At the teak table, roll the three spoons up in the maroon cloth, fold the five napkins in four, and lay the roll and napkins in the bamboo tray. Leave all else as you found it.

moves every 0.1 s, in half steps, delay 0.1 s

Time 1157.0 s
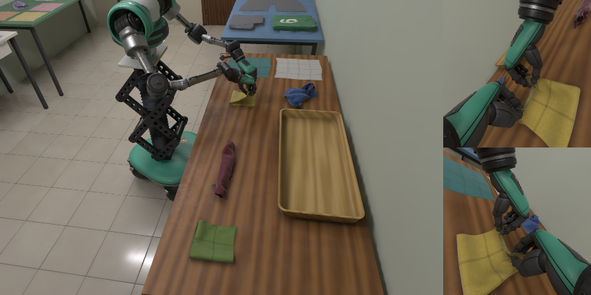C542 R527709594513599507586485550000t516544622i521558625m504557625r487554621l473556609e424666544 L530709615510599489432515571000t514458624i521446626m503447625r488453622l473451609e458670704

R521526496 L519526497
R514520497 L514520497500500500500
R510514497 L511516499
R506508499
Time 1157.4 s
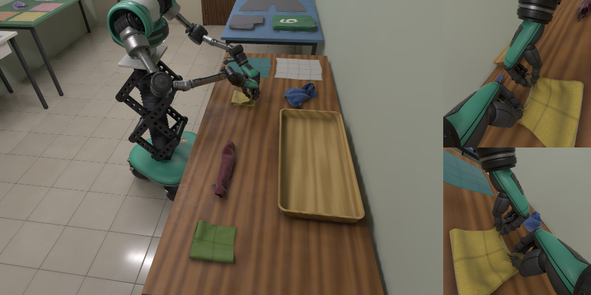C542 R531715593512599507586486550000t516544622i521558625m504557625r487554621l473556609e427666547 L534715614510599490432514572000t514458624i521446626m503447625r488453622l473451609e459669701

L502502499
hold
hold
R500502500 L500502500
R502506499 L503508501
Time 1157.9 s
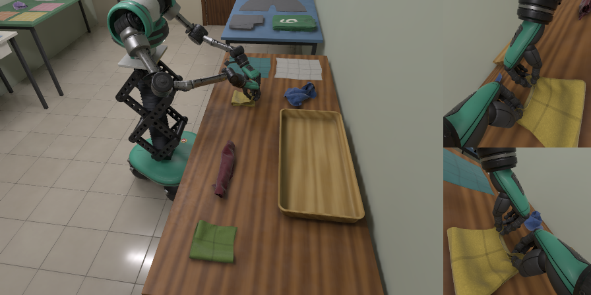C542 R532716593513599507586486550000t516544622i521558625m504557625r487554621l473556609e428667548 L535716614510599490432514572000t514458624i521446626m503447625r488453622l473451609e459669700

R503512501 L503514501
R504516500 L504516500
R504514500 L504514500
R504510500t500501500 L505510502i500508497
